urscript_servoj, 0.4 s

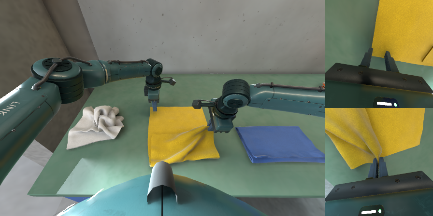R joints 85 53 -96 122 71 -80 -18, 414 -194 871, 20 -1 -98, 98 -2 20, 5. L joints 90 4 -111 52 103 -74 -44, 574 36 835, 0 0 -100, -100 0 0, 35. Torso joints 355. Base. Head 0 45. Camera 110 0 1285, 71 0 -71, 0 -100 0
servoj([1.4883, 0.9265, -1.6707, 2.1356, 1.2445, -1.3974, -0.3055]) # right
rq_move(244) # right
servoj([1.5685, 0.0720, -1.9297, 0.9137, 1.7948, -1.2871, -0.7652]) # left
rq_move(174) # left
set_torso([0.355])
set_base([0.000, 0.000, 0.0000])
set_head([-0.0011, 0.7870])

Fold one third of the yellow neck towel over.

servoj([1.4603, 0.8796, -1.6738, 2.0150, 1.3436, -1.4033, -0.3965]) # right
rq_move(255) # right
set_head([-0.0011, 0.7858])
